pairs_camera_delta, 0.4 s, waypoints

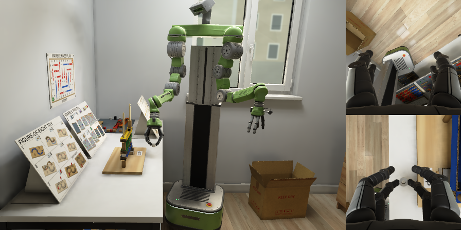R -114 166 1519, -1 97 -26, -100 -3 -6, 36, tips 18 -26 147, 18 26 146, -18 16 149, -18 -16 149. L 539 90 1643, -4 97 22, -63 15 -76, 126, tips 18 74 147, 18 -74 147, -18 -74 147, -18 74 147. Base. Camera 1350, 4 -97 -22

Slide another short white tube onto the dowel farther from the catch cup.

R: position x=+6 y=+26 z=-39 rotation rx=-0.7 ry=+13.9 rz=+3.3 grip=+1 thumb thumb_x=+0 thumb_y=+0 thumb_z=-1 index index_x=+0 index_y=+1 index_z=+0 middle middle_x=+0 middle_y=-12 middle_z=-4 ring ring_x=+0 ring_y=+12 ring_z=-4 | L: position x=+0 y=+0 z=+0 | base forward=+0 left=+0 turn_left=+0.0
